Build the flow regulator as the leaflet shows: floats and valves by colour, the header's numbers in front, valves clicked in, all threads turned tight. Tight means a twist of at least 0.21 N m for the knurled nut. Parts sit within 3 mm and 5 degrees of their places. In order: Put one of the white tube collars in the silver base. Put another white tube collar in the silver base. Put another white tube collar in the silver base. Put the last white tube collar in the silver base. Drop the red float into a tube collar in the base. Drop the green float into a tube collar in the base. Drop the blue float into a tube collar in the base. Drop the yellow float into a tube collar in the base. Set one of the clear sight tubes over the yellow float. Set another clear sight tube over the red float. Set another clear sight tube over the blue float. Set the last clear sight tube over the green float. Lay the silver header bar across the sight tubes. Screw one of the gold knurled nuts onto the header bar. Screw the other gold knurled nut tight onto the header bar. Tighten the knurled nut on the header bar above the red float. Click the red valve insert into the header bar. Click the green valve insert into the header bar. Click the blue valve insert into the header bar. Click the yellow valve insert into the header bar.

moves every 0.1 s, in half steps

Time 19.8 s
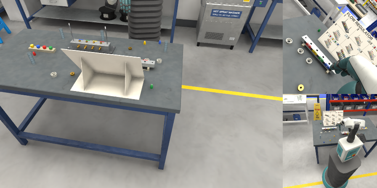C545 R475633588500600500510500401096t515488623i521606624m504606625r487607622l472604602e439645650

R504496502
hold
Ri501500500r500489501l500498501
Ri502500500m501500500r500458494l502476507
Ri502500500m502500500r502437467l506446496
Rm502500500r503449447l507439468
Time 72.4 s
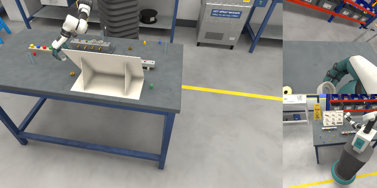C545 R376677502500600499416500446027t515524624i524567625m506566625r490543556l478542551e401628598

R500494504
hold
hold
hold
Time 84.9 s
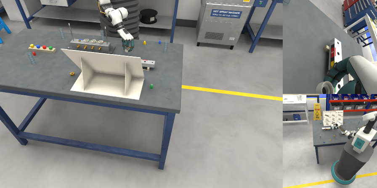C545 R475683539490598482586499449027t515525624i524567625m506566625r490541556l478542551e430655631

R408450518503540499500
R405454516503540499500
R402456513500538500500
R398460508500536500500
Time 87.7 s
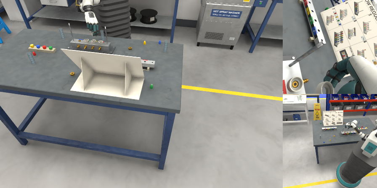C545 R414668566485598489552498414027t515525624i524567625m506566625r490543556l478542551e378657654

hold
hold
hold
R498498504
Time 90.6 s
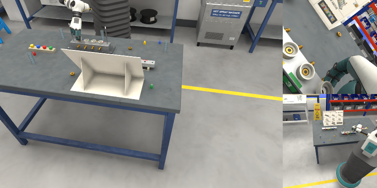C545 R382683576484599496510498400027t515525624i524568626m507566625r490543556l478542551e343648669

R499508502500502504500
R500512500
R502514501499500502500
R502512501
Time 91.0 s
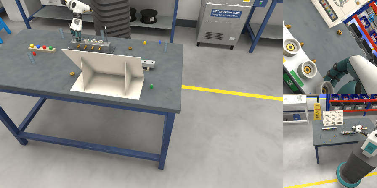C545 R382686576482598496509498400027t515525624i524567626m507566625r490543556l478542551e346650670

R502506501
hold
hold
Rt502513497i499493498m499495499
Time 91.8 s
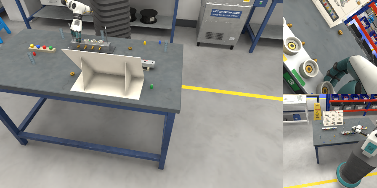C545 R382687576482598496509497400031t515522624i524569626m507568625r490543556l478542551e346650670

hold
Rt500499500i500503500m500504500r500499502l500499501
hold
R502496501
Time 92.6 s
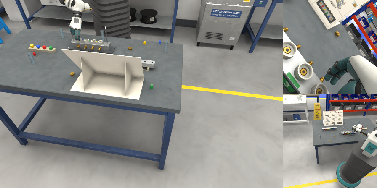C545 R382682575482598496508497400038t515520624i524573626m507573626r490541561l478539555e344648668

R498460437502524496500r499500503l500500503
R487466411500530496500t500504500i500494500m500494500r500499504l500499503
R468480396500532496500
R446494398500530496500t500504501i500494500m500494500r500499502
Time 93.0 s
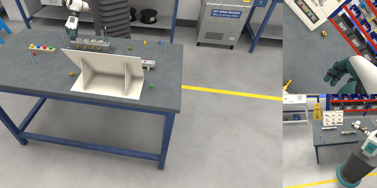C545 R380676563484599499492498400033t515522624i524571626m506570626r490541565l478539558e353648654

R424506410498528495500t500503501i500496500m500496500
R409512425497524494500t500504500
R396518443497518494500t500504499i499497499m500497499
R389522457497512494500i500499500m500500499
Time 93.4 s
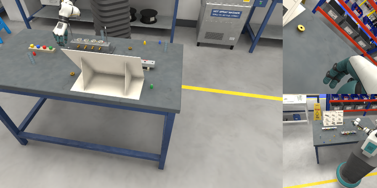C545 R362678544490599502473499404023t516527624i524565625m506565625r490540566l478539559e352641645

R386524472497508494500m500501500
R382526483497504494500t499500500i500501500
R380526494498498495500
R380526503498492495500
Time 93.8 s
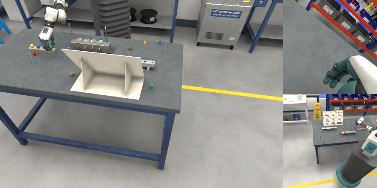C545 R339684540494600502470500404022t515528624i524565625m506566625r490540566l478539559e342633644

R381524510498486495500
R383522518498482495500
R388518525498480495500
R395514529497478496500
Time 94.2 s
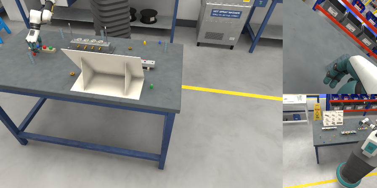C545 R316690542498600501481501402022t515528624i524565625m506566625r490540566l478539559e333624645

R419510527497480496500
R449506522499486497500
R479502514498492499500
hold
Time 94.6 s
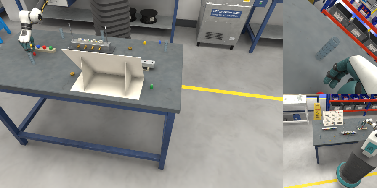C545 R304692546500600500491500400022t515528624i524565625m506566625r490540566l478539559e331620643

hold
hold
hold
R503496506
R504496509
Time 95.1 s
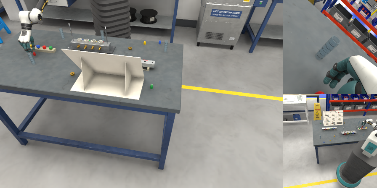C545 R304692546500600499492499400022t515528624i524565625m506566625r490540566l478539559e331620644

R504494509502500501500
hold
hold
hold
R504506505
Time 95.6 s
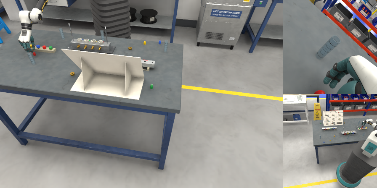C545 R304692547500600500492500400022t515528624i524565625m506566625r490540566l478539559e330619644

R504518505
R504526505
R504522505
R504516505
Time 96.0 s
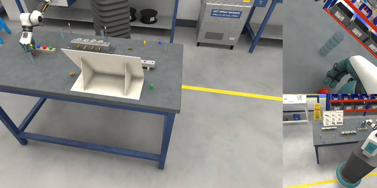C545 R304697547500600500492500400022t515528624i524565625m506566625r490540566l478539559e334623642

R504508505
hold
hold
hold
Rt500504500i500496500m500495500
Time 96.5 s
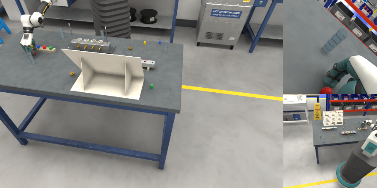C545 R304699547500600500492500400022t515528624i524565625m506566625r490540566l478539559e336624641

hold
Rt500504500i500496500m500495500
Rt500503500i500496500m500495500
Rt500499500i500496500m500499500
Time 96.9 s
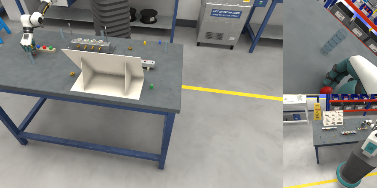C545 R304699547500600500492500400014t515532624i524561625m506561626r490540566l478539559e336624641

Ri500495500
Ri500495500
Rt501505499i500500499m500497499
Rt501510498i499499499m500495498r500500498l501501498
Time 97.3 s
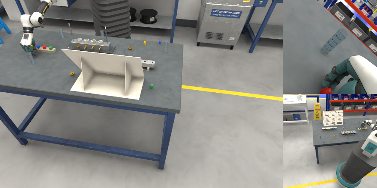C545 R304699547500600500492500400014t515530624i524557626m506560626r490540566l478539559e336624641

Rt501508498i499500499r500500497
R504490505l501501497
R504484505t500507498i500497499r500500497
R503472504r500500497l500500498
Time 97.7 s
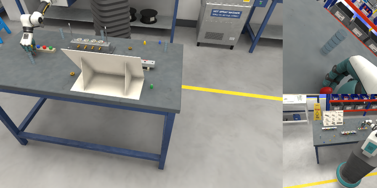C545 R304698547500600500492500400012t515532624i524559625m507559625r490540563l479540556e335623642

R503460504l500500498
R504460505i499497499r500500497l500501498
R503474506
Rr500501497l500501498
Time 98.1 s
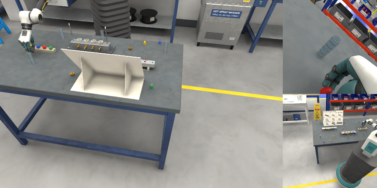C545 R304692547500600500492500400012t515532624i524558625m507559625r490540559l479541554e330619644

R504494505
hold
hold
R518494496500498500500r500501499l500501499
R538490489500494500500
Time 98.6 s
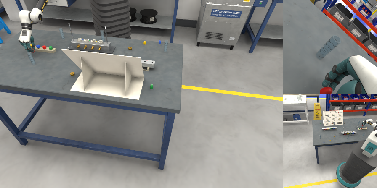C545 R304692546500600500492500400012t515532624i523558625m507559625r490541557l478541552e330619644

R569488478500490500500
R593486471500488500500
R613482473500486500500
R620476481499484502500
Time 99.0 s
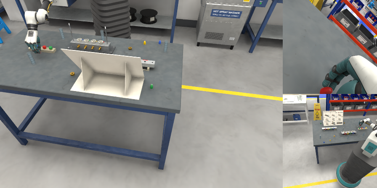C545 R318691542500600500499500400012t515532624i523558625m507559625r490542557l478542552e334624643

R620470493499484502500
R620470502500484500500t500508498m499495498r500501499
R620468511500484500500t500509498i499496499
R620470518500486500500t500510498m500494498
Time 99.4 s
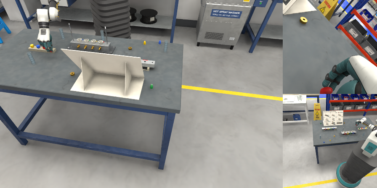C545 R344685540499600500511500401011t515532624i523558625m506559625r490542556l478542551e336627645

R618470526500486500500t500511497
R620472531502488501500i500495499m500493498
R617474536502488501500i500495498m499493497
R616476538500490500500
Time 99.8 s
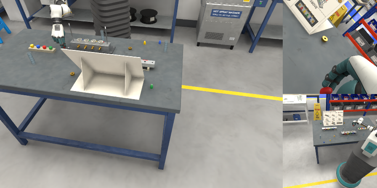C545 R367680545498600500520501402011t515533624i524558625m506559626r490543556l478542551e340634647

R616480543500490500500
R615484544501492498500
R613488548502494501500
R615492549502494501500
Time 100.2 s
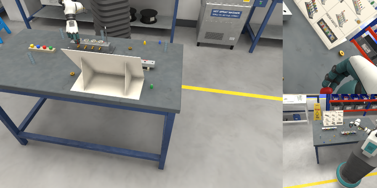C545 R389677554498600500525501403010t515533624i524557625m506559625r490543556l478542551e352645649

R614496551
R613500552
R611504551t500509497i499497499m500494497l500500499
R605510550t500508498i499498500m500495498
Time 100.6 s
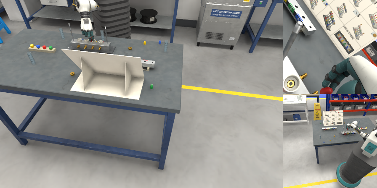C545 R411678564498600500527501404010t515533624i524557625m506559625r490543556l478542551e375656655

R583510541
R557510529t500508498l501500500
R528506515
hold
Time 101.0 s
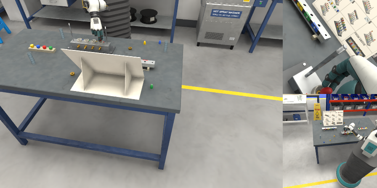C545 R424680570498600501527501404011t515532624i524558625m506559625r490543556l478542551e390660661

hold
hold
hold
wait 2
R500496500
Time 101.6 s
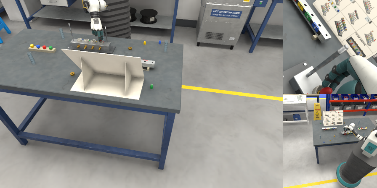C545 R424680570498600501527501404011t515532624i524558625m506559625r490543556l478542551e390660661

R498498499
hold
hold
hold
R502500501503500499500
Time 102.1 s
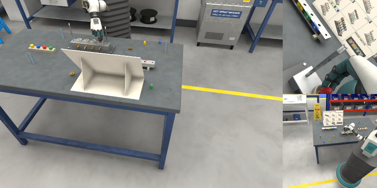C545 R423680569498600501527501404011t515532624i524558625m506559625r490543556l478542551e390660661

R502506501506500497500
R502510501
R501514503
R501512503
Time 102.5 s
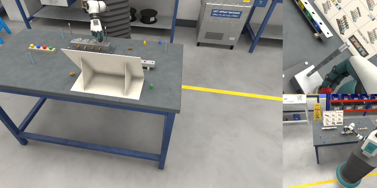C545 R424682569499600504527504404011t515532624i524558625m506559625r490543556l478542551e389660660

R501506503
R502502501
hold
hold
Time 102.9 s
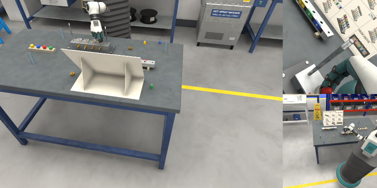C545 R424684569499600503527503404011t515532624i524557625m506559625r490543556l478542551e389660661

Rt499506498m500496498
Rt500502500i500499500m500499500
Rt500499500i500501500m500501500
Rt500497500i500504500m500504500
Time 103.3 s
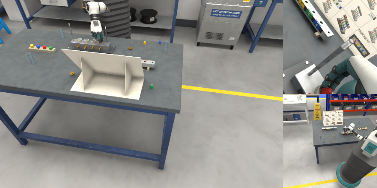C545 R424684569499600503527503404013t515530625i524557625m506559625r490543556l478542551e389660661

Rt500496500i500506500m500505500
hold
Rt500499500m500503501
Ri500503501m500503501
R501494503i500503501
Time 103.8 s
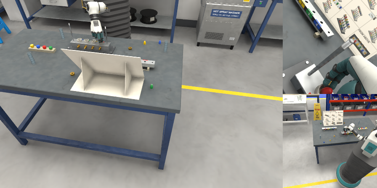C545 R424684569499600503527504404020t515528625i523562625m506563625r490543556l478542551e389660661

R501476503i500503501
R500454500500502500500
R496424495500508500500i500502500r500498503l500499501
R488408489500518500500r500498506l501498505
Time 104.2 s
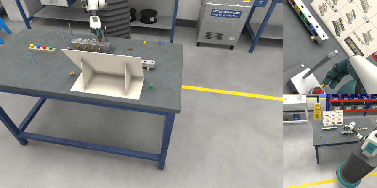C545 R423676569499600504525504403022t515528625i523564626m506565626r490542556l478542551e389659658

R470402475500528500500r500498506l500498504
R450406461500534500500r500500503l500498506
R435418448500538500500r500500502l500499504
R425434441497542501500r500500502l501500504
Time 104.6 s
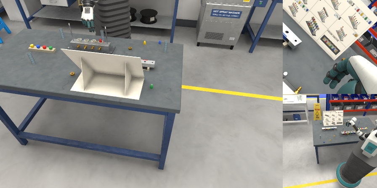C545 R413657560501600503500503400023t515528625i523566626m506565626r490540563l478539558e387653646

R422450439499544502500r500499503
R422460439499542502500r500500502l500500501
R422468439499542502500r500500502
R418476437497542501500
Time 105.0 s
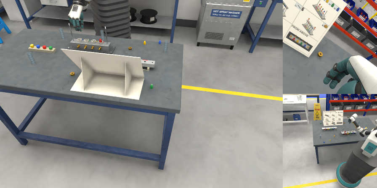C545 R397650547501600503471503404023t515528625i523566626m506565626r491540565l478539559e380645635

R415484435497542501500
R409490432497542501500
R409498430499540502500
R412504431499536502500
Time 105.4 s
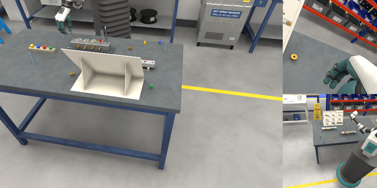C545 R379649533502600502446503416023t515528625i523566626m506565626r490540566l478539559e377636626

R426508444497528501500
R446506461497518501500
R471502482
R491498495
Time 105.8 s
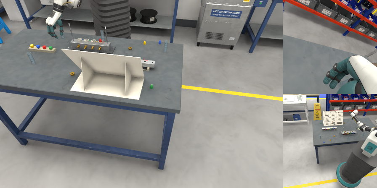C545 R369651526502600502437503423023t515528625i523566626m506565626r490540566l478539559e378629621

R501498503499500502500
hold
hold
B501501501
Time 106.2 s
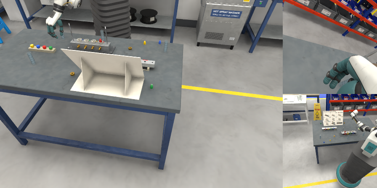C545 R369651526501600501436502423023t515528625i523566626m506565626r490540566l478539559e378629621

B504502502
B508505504
B513508507
B518510509
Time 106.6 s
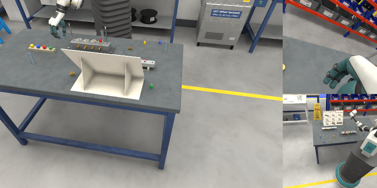C545 R374651524502600501438502422023t515528625i523566626m506565626r490540566l478539559e383629619

B523513511
B527516513
B530518516
B534520518
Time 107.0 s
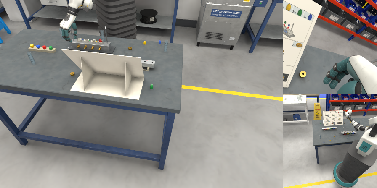C545 R393651515501600501441502420023t515528625i523566626m506565626r490540566l478539559e398629611

B537522519
B540524520
B543525522
B545526523
